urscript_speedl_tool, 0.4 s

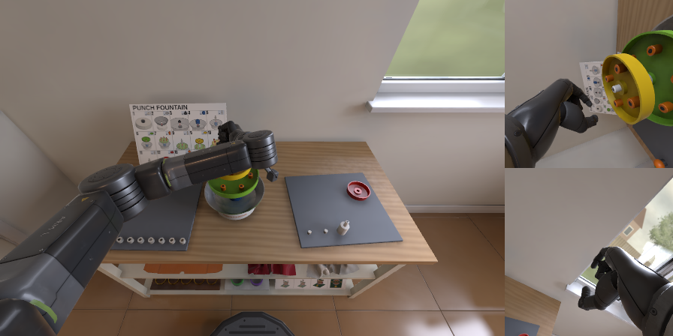R 398 -18 422, -1 87 50, 0 -50 87, 26, tips 16 19 106, 16 76 107, 6 44 74, -10 41 66, -21 39 60. L -108 412 482, -82 53 22, -26 0 -97, 10, tips 16 -29 125, 15 -65 126, 6 -43 74, -10 -40 66, -21 -39 60. Base. Head 0 46. Camera 1462, 0 72 69, 100 0 0

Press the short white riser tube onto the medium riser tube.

speedl(in_tool([0.012, -0.004, -0.009, 0.00, 0.00, 0.00]), a=5) # right
rq_move(187) # right
set_thumb([0.000, 0.000, 0.000]) # right
set_index([0.000, 0.000, 0.000]) # right
set_middle([0.000, 0.000, 0.000]) # right
set_ring([0.000, 0.000, 0.000]) # right
set_little([0.000, 0.000, 0.000]) # right
speedl(in_tool([-0.006, 0.008, 0.005, 0.00, -0.01, -0.01]), a=5) # left
rq_move(228) # left
set_thumb([0.000, 0.000, 0.000]) # left
set_index([0.000, 0.000, 0.000]) # left
set_middle([0.000, 0.000, 0.000]) # left
set_ring([0.000, 0.000, 0.000]) # left
set_little([0.000, 0.000, 0.000]) # left
set_base([0.055, -0.100, 0.001])
set_head([0.00, 0.00])
